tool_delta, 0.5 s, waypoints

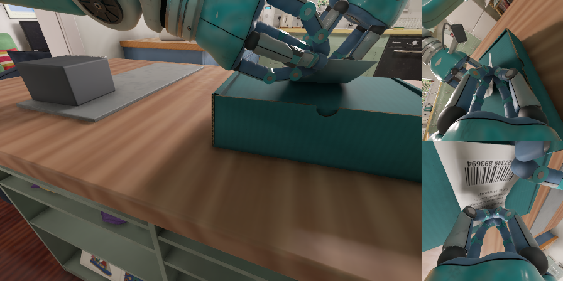R 151 63 305, -42 90 14, -39 -32 86, 0, tips 0 -6 118, 4 0 121, 0 6 120, -4 0 120. L 111 33 229, 94 33 -4, -10 17 -98, 2, tips 0 7 124, 7 0 123, 0 -8 125, -8 0 123. Base. Head 20 31. Camera 988, 0 52 85, 100 0 0

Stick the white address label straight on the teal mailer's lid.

R497496508501500500500t500521486i465500467m500466471r531500472 L501499500500500500517t500510499i507500500m500492499r490500499 B500500500
